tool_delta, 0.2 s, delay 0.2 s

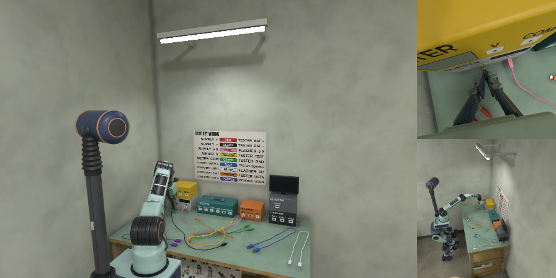R -259 719 1698, 13 93 34, 93 0 -37, 10. Base. Camera 1510, 0 15 99, 100 3 0

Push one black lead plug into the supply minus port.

R503500502500500500490 B500500500
